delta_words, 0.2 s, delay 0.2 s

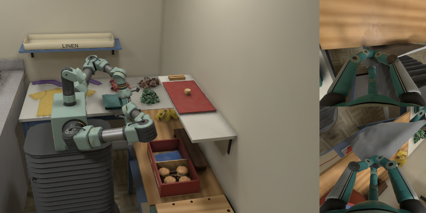R -115 1041 1612, 3 82 58, 66 -45 60, 0, tips 0 -4 147, 8 2 148, -5 7 148. L -162 1040 1820, 25 95 -16, 64 -29 -71, 0, tips 0 7 148, 7 -1 148, -8 -6 149. Base. Camera 1156, 2 49 87, 100 -4 0

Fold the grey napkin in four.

R right 39 down 10 away 7 cw 1 tipright 2 open 32t500523485i469485475m529480476 L right 38 down 9 away 8 tipaway 1 tipright 3 open 33t500475484i471515476m532520474 B500500500
